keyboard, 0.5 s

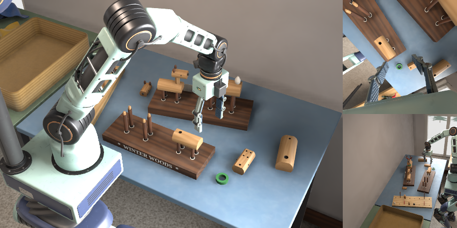R 99 1023 1077, 0 100 0, 75 0 66, 80. Base. Camera 1208, -1 68 73, 100 2 0

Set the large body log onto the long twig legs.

> d106 f3 e20
